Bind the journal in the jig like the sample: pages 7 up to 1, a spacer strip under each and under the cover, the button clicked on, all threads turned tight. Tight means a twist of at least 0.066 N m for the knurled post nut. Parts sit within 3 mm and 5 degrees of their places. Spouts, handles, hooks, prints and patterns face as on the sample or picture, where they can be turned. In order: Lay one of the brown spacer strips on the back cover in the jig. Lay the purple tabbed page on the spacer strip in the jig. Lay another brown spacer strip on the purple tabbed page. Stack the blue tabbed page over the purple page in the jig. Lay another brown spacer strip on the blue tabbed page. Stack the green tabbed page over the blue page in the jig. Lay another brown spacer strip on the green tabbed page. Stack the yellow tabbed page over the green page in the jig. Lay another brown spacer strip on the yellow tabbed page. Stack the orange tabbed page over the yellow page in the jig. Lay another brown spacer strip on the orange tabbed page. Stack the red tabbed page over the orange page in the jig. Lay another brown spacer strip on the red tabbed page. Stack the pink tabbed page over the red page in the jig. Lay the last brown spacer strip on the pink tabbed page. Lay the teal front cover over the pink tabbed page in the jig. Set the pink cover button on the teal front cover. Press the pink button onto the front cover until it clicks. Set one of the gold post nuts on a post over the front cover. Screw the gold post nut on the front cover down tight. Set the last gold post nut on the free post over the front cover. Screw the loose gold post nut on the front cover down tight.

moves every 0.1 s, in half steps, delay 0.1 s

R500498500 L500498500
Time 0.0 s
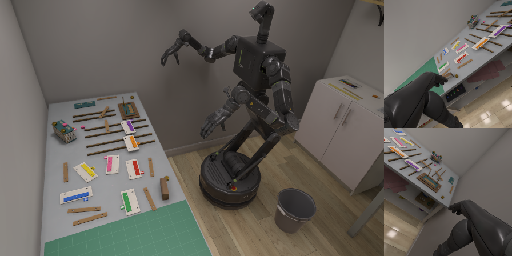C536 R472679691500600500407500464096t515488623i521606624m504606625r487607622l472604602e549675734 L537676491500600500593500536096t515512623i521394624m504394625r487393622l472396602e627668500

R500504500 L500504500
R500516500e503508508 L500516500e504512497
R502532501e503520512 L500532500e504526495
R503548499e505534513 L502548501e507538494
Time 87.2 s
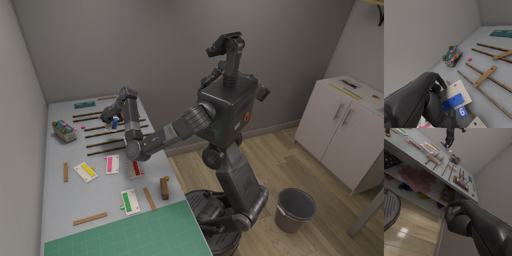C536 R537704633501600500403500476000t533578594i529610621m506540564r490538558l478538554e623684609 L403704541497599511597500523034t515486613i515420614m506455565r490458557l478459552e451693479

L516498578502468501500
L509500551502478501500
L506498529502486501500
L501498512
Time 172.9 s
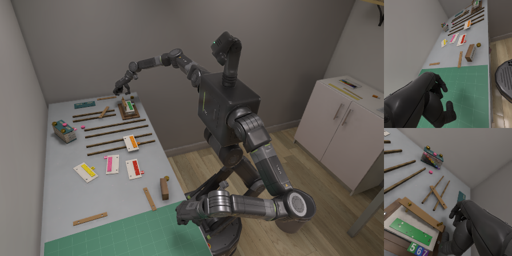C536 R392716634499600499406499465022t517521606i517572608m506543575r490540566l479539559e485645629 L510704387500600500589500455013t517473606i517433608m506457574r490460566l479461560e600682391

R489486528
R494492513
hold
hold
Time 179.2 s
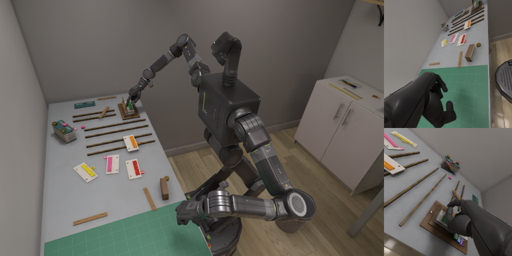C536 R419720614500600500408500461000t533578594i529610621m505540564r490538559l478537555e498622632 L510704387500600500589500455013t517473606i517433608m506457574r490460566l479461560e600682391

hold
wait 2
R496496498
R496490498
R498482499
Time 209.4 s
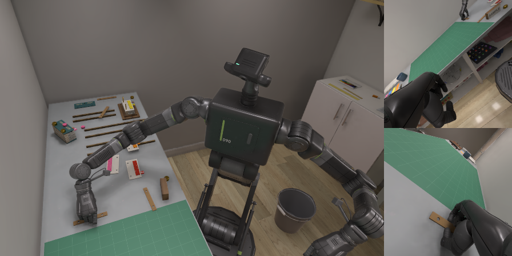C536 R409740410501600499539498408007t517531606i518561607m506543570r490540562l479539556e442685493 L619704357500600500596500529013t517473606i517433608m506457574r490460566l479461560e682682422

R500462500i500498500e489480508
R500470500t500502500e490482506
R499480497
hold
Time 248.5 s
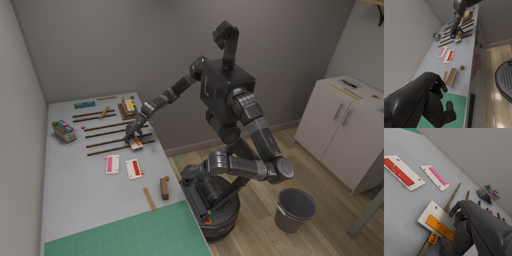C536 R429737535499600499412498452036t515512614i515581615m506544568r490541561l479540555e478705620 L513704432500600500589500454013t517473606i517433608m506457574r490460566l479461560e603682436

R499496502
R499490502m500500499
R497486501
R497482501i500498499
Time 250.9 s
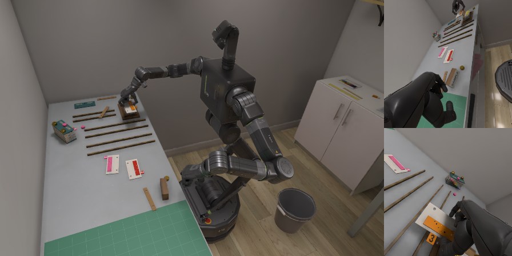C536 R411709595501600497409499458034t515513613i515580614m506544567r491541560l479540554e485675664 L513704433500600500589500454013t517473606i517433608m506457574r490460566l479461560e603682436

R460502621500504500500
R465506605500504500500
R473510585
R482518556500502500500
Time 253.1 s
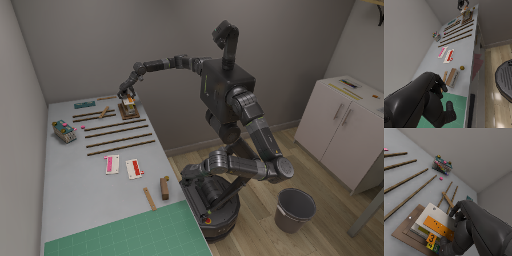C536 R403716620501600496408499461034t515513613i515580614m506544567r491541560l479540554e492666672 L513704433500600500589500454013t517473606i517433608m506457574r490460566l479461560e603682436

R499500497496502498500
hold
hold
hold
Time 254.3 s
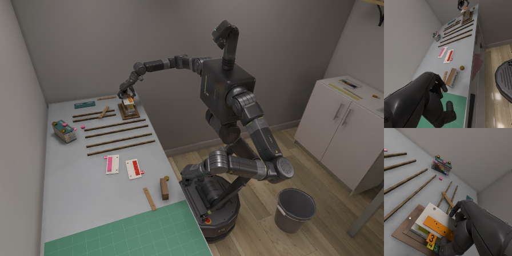C536 R403716621501600495408499462034t515513613i515580614m506544567r491541560l479540554e492666672 L513704433500600500589500454013t517473606i517433608m506457574r490460566l479461560e603682436

R496508498
R495508497
R497506496
R501504498
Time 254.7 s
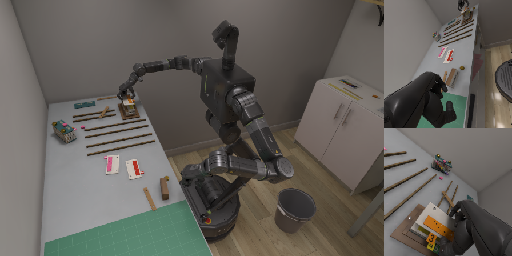C536 R402718620501600495408499462033t515513613i515580614m506544567r491541560l479540554e492667671 L513704433500600500589500454013t517473606i517433608m506457574r490460566l479461560e603682436

R504502500t499502499
R504502502
R502502501
R498504499i501498499
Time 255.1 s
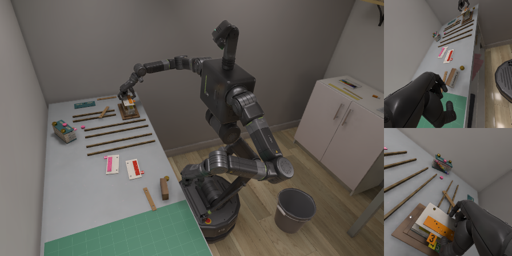C536 R403718621501600495408499462033t514514612i515580614m506544567r491541560l479540554e492667672 L513704433500600500589500454013t517473606i517433608m506457574r490460566l479461560e603682436

R496504498
R496504498
hold
Rt501502499
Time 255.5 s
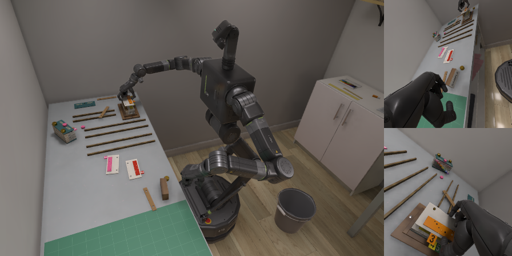C536 R403719621501600495408499462033t514513612i516580613m506544567r491541560l479540554e492668671 L513704433500600500589500454013t517473606i517433608m506457574r490460566l479461560e603682436

hold
hold
hold
hold
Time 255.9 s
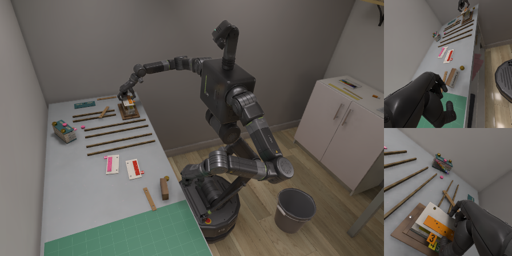C536 R403719621501600495408499462033t515513612i516580613m506544567r491541560l479540554e492668671 L513704433500600500589500454013t517473606i517433608m506457574r490460566l479461560e603682436

R499500497500502500500
hold
R500500496503502499500t500502500i500498499
R499500497504500500500
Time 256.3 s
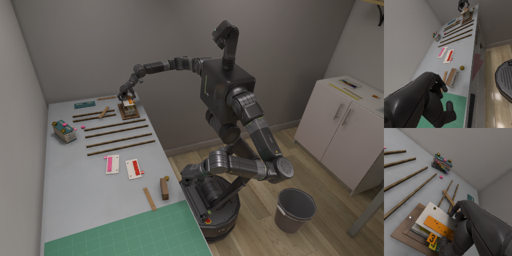C536 R403719620501600496407500463034t515513612i516580613m506544567r491541560l479540554e492668671 L513704433500600500589500454013t517473606i517433608m506457574r490460566l479461560e603682436

R499500497505500503500
hold
hold
hold
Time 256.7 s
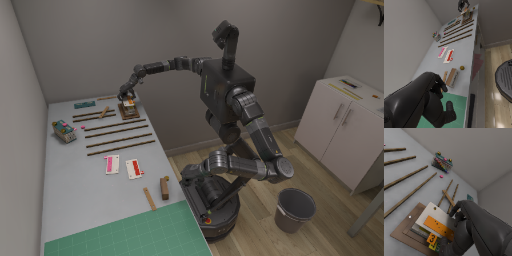C536 R403719620500600498407499463034t515513612i516580613m506544567r491541560l479540554e492668671 L513704433500600500589500454013t517473606i517433608m506457574r490460566l479461560e603682436

hold
R500502500504500502500
R500502500507502503500
R500510500
R500516500504500500500
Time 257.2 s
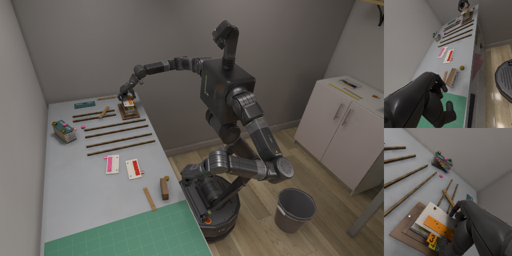C536 R403720620499600501407499463034t515513612i516580613m506544567r491541560l479540554e492668671 L513704433500600500589500454013t517473606i517433608m506457574r490460566l479461560e603682436

R500524500
R499524497
R499522497t501502499
R498514499t501502500
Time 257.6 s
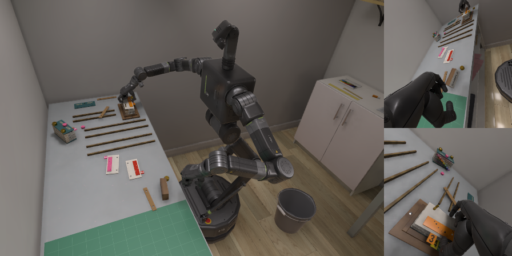C536 R403725620499600502407500463033t515514612i515580612m506544567r491541560l479540554e492671670 L513704433500600500589500454013t517473606i517433608m506457574r490460566l479461560e603682436

R500502500t501500500i500499500
R500494500t500499501i500501501
Rt500498503i500502503
Rt499497504i500503504
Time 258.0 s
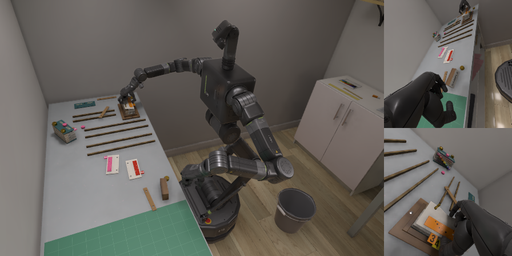C536 R403725621499600502407500463034t515513612i515580613m506544567r491541560l479540554e492671670 L513704433500600500589500454013t517473606i517433608m506457574r490460566l479461560e603682436

Rt500498504i500503505
Rt500495507i500506509m500500501r500500501l500500501
Rt500494509i500505510m500500504r500500502l500499502
Rt501495506i500505506m500500505r500499504l500499504
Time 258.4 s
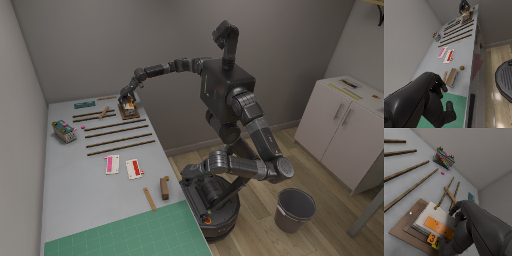C536 R403725621499600502407500463042t515508619i515587622m506544568r491541561l479540555e492671670 L513704433500600500589500454013t517473606i517433608m506457574r490460566l479461560e603682436

Rt502498503m500500505r500499504l500499503
Rt503495501i500504500r499500502
Rt502492500i500506499m500500502r499500502l500500501
Rt498493500
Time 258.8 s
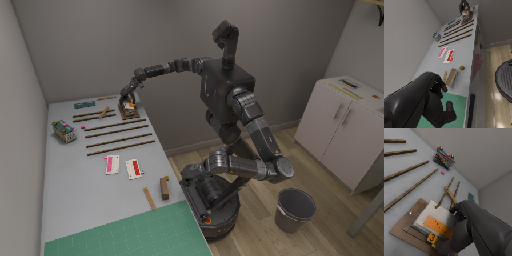C536 R403725621499600502407500463050t517503625i515592626m506544573r490540564l478539558e492671670 L513704433500600500589500454013t517473606i517433608m506457574r490460566l479461560e603682436

Rl501500501
Ri500501500
hold
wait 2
R498492499
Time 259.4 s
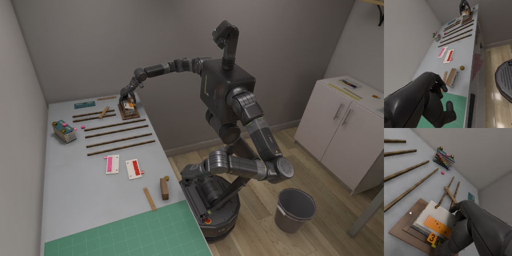C536 R403725621499600502407500463058t515497624i515596625m506544574r490540566l479539559e492671670 L513704433500600500589500454013t517473606i517433608m506457574r490460566l479461560e603682436

R498482499
R498466499
R500454500
R499452502
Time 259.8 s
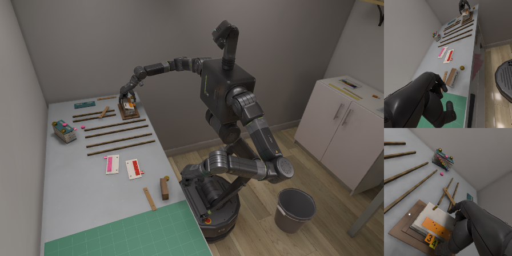C536 R403719621499600502407500463058t515497624i515596625m506544574r490540566l479539559e491668671 L513704433500600500589500454013t517473606i517433608m506457574r490460566l479461560e603682436

R496458509
R489466523
R483470536
R485480537
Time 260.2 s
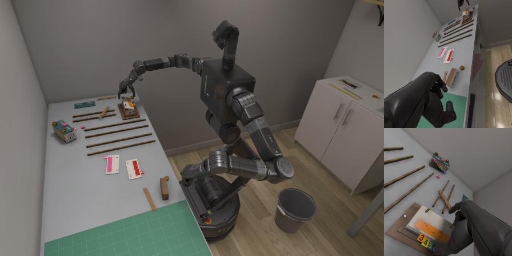C536 R401712625499600502407500463058t515497624i515596625m506544574r490540566l479539559e491662673 L513704433500600500589500454013t517473606i517433608m506457574r490460566l479461560e603682436

R487486527
R494494513
hold
hold
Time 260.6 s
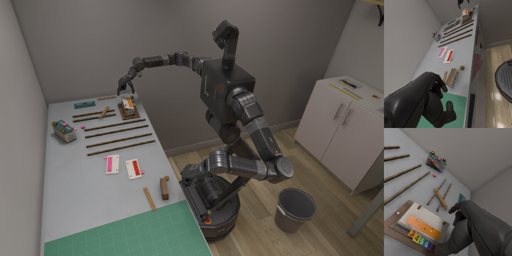C536 R400710629499600502407500463058t515497624i515596625m506544574r490540566l479539559e491661673 L513704433500600500589500454013t517473606i517433608m506457574r490460566l479461560e603682436

R498498499
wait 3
R500494500
R500490500
hold
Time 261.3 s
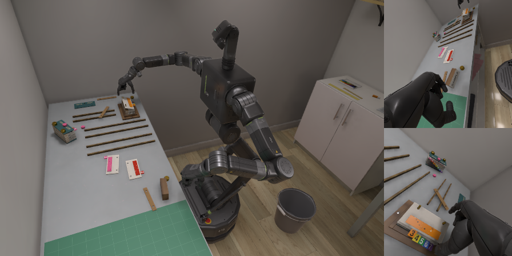C536 R400709629499600502407500463058t515497624i515596625m506544574r490540566l479539559e491660673 L513704433500600500589500454013t517473606i517433608m506457574r490460566l479461560e603682436

hold
hold
Rt505503501i500503499m500500501
Rt533522500i502511497m500499515r500499505l500500501
R499498497t554549487i506530487m498528546r499509535l500499513
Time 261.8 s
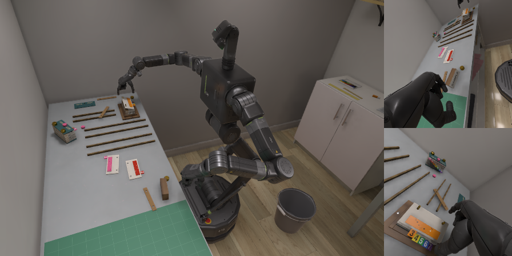C536 R400709629499600502407500463054t525502626i516600624m506542578r490540567l479539560e491660673 L513704433500600500589500454013t517473606i517433608m506457574r490460566l479461560e603682436

Rt551572468i509539478m497581544r494551554l492520540
Rt516580454i509533476m499602513r493595531l483562538
Rt487562461m501576485r494588500l478578513
Rt478534479i503507492m501532482r498550482l487558490
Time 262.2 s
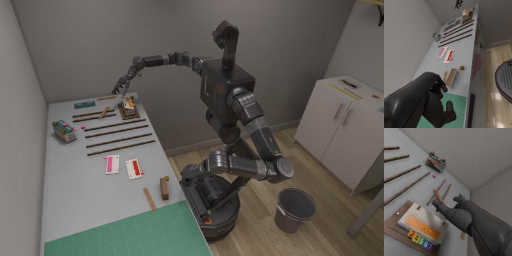C536 R400709629499600502407500463034t571591581i526641599m504640614r483624614l463594604e491660673 L513704433500600500589500454013t517473606i517433608m506457574r490460566l479461560e603682436

Rt488509496i501501499m500506495l496522487
Rt493498505i501492508m500475515r501494504l501503497
Rt494489513i502484514m500420512r503446517l504477511
Rt487483516i502473520m501398472r506406490l513436505
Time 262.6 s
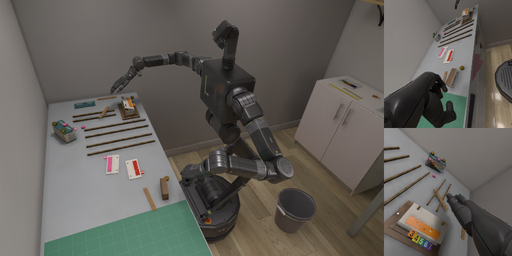C536 R400709629499600502407500463011t554598582i527635605m504613625r484621615l460611595e491660673 L513704433500600500589500454013t517473606i517433608m506457574r490460566l479461560e603682436

Rt479481513i502479514m501425444r506415450l517425473
Rt482487506m501472450r504456443l512449453
Rt489495502i500492504l507485460
Rt497498500m500500493l503500483
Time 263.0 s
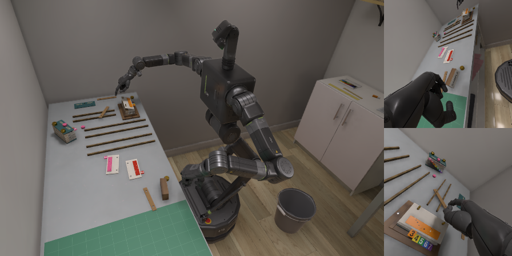C536 R400709629499600502407500463000t533580594i529613620m505539569r490537565l477537560e491660673 L513704433500600500589500454013t517473606i517433608m506457574r490460566l479461560e603682436

Rt500498500m500501495r500501494l501501495
R499500502
R502502505t500498501
R507504514
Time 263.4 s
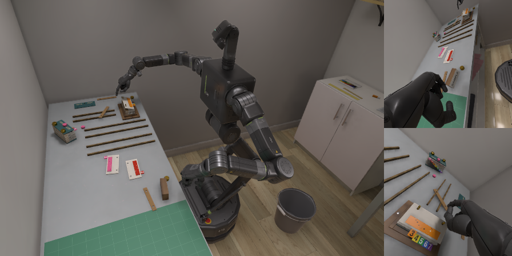C536 R400709629499600502407500463000t533579594i529610621m505540564r490538559l478538555e492659674 L513704433500600500589500454013t517473606i517433608m506457574r490460566l479461560e603682436

R513508524498498499500
R518510533
R520512538498498499500
R520510541498498499500
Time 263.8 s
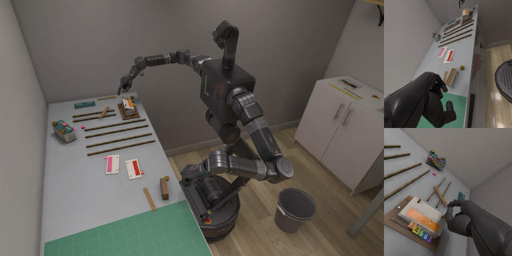C536 R403711635499600501408500462000t533578595i529610621m505540564r490538559l478538555e497660676 L513704433500600500589500454013t517473606i517433608m506457574r490460566l479461560e603682436

R517510535498498499500
R512506526
R505504513
R500502504
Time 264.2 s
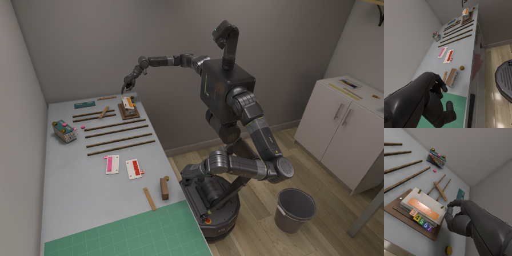C536 R406712641499600500408499461000t533578595i529610621m505540564r490538559l478538555e501665676 L513704433500600500589500454013t517473606i517433608m506457574r490460566l479461560e603682436

R500504500
R501508498
R499510497
R499514497
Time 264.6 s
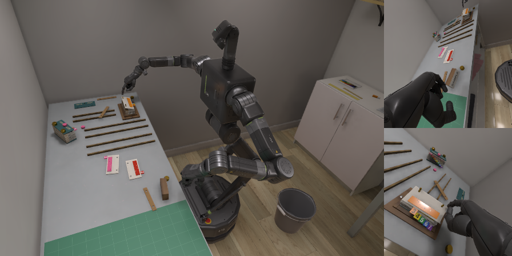C536 R406714641499600500408500461000t533578595i529610621m505540564r490538559l478538555e502665676 L513704433500600500589500454013t517473606i517433608m506457574r490460566l479461560e603682436

R498516499
R498518499
R498518499
R498516499
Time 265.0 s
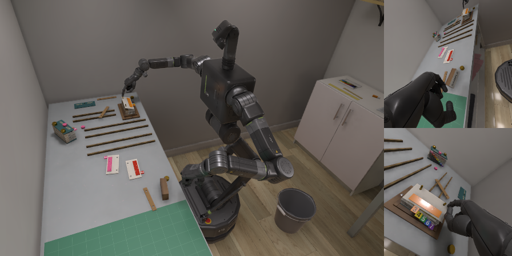C536 R406718641499600500408499461000t533578595i529610621m505540564r490538559l478538555e501666676 L513704433500600500589500454013t517473606i517433608m506457574r490460566l479461560e603682436

R499514497
R499510497
R498508499
hold
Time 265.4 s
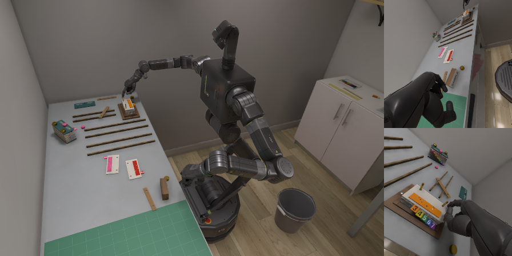C536 R406720641499600500408500461000t533578595i529610621m505540564r490538559l478538555e501667676 L513704433500600500589500454013t517473606i517433608m506457574r490460566l479461560e603682436

R499500497498500499500
R499498497
hold
hold
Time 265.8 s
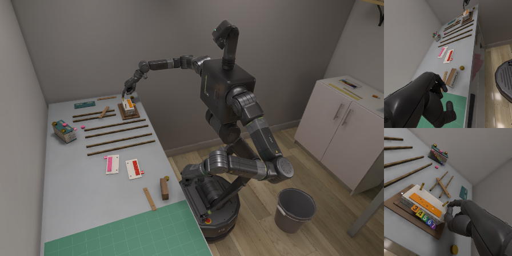C536 R406720641500600499408500461000t533578595i529610621m505540564r490538559l478538555e501667675 L513704433500600500589500454013t517473606i517433608m506457574r490460566l479461560e603682436

R498496499
R498490499
R498482499
R501474498
R501470498
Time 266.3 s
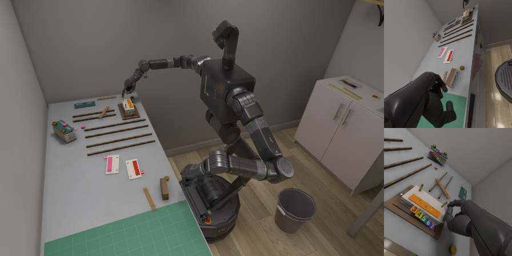C536 R406717641500600499408499461000t533578595i529610621m505540564r490538559l478538555e501666676 L513704433500600500589500454013t517473606i517433608m506457574r490460566l479461560e603682436

R501472498
R498478499
R498486499
R498492499
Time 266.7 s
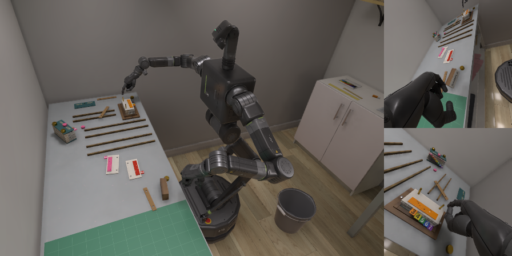C536 R406713641500600499408499461000t533578595i529610621m505540564r490538559l478538555e501666676 L513704433500600500589500454013t517473606i517433608m506457574r490460566l479461560e603682436

R498496499
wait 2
Rt500498502i499500500
Rt499484516i496499501m500501501
Rt494457530i491498502m501502505r500500502l500500501
